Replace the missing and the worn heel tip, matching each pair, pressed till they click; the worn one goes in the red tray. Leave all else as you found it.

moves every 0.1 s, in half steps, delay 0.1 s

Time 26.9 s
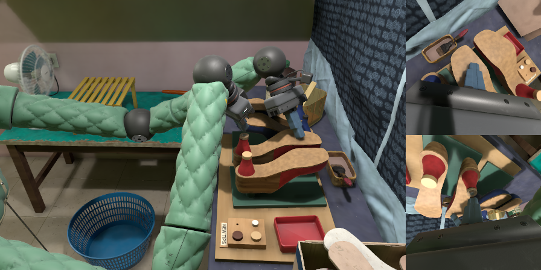C534 R524627447539587531438500578000e470652333 L562634444538580454422501438000e438655500

L498498502500500500500
hold
hold
hold
hold
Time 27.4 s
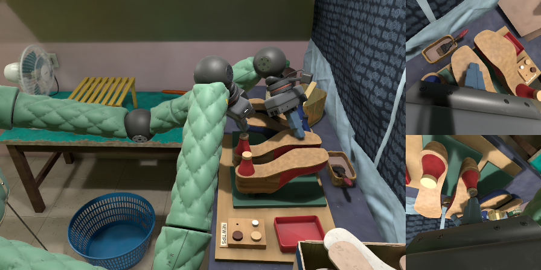C534 R524628447539587531438500578000e470652333 L562634444538580454422501438000e438656500

R498496502500500500535
R498498502
R498510502 L498502502
R498522502 L498506500
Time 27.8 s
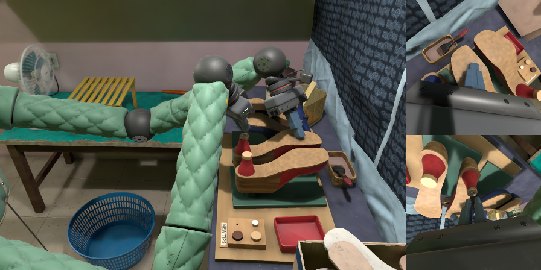C534 R524627447539587531438500578018e470652333 L562634444538580454422501438000e438655500

R500526502 L498510500
R500522502500500500465 L498516500
R500512502 L498520500
L498522498
